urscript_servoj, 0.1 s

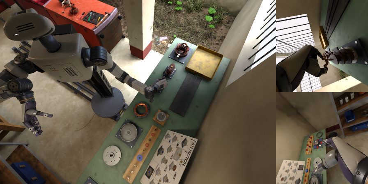R joints 94 41 -70 144 -128 98 -7, 454 -53 446, 53 73 -43, 66 -67 -33, 96, tips 15 -12 123, 21 106 124, 4 106 125, -13 107 122, -28 104 102. L joints -8 13 50 111 -52 -100 -3, 105 644 143, -86 10 -50, -11 -99 0, 23, tips 16 -21 124, 15 -73 125, 6 -44 68, -10 -41 60, -22 -40 55. Torso joints 763. Base. Camera 590 453 1082, -39 -1 -92, 8 100 -5
servoj([1.6328, 0.7125, -1.2263, 2.5100, -2.2391, 1.7163, -0.1279]) # right
rq_move(0) # right
set_thumb([0.015, -0.012, 0.123]) # right
set_index([0.021, 0.106, 0.124]) # right
set_middle([0.004, 0.106, 0.125]) # right
set_ring([-0.013, 0.107, 0.122]) # right
set_little([-0.028, 0.104, 0.102]) # right
servoj([-0.1428, 0.2284, 0.8645, 1.9369, -0.9135, -1.7404, -0.0595]) # left
rq_move(195) # left
set_thumb([0.016, -0.021, 0.124]) # left
set_index([0.015, -0.073, 0.125]) # left
set_middle([0.006, -0.044, 0.068]) # left
set_ring([-0.010, -0.041, 0.060]) # left
set_little([-0.022, -0.040, 0.055]) # left
set_torso([0.763])
set_base([0.000, 0.000, 0.0000])

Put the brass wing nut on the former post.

servoj([1.6327, 0.7133, -1.2263, 2.5101, -2.2394, 1.7157, -0.1282]) # right
servoj([-0.1472, 0.2245, 0.8615, 1.9345, -0.9121, -1.7350, -0.0569]) # left
rq_move(235) # left
set_thumb([0.015, -0.026, 0.123]) # left
set_index([0.016, -0.068, 0.125]) # left
set_ring([-0.011, -0.041, 0.060]) # left
set_little([-0.021, -0.040, 0.055]) # left
set_base([0.000, 0.000, -0.0001])
